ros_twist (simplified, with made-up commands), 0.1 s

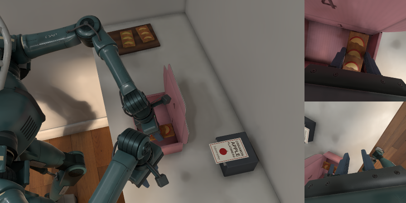R 455 -272 1052, 17 0 -99, -75 -65 -13, 34. L 526 -54 933, 34 2 -94, 3 -100 -1, 50. Base. Camera 388 -658 1932, 12 59 -80, 98 -21 -1

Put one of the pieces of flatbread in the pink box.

right_twist: {linear: {x: 0.000, y: 0.000, z: 0.000}, angular: {x: 0.00, y: 0.00, z: 0.00}}
right_gripper: {position: 0.034}
left_twist: {linear: {x: -0.005, y: -0.042, z: -0.120}, angular: {x: 0.00, y: 0.00, z: 0.00}}
left_gripper: {position: 0.049}
cmd_vel: {linear: {x: 0.000, y: 0.000}, angular: {z: 0.00}}
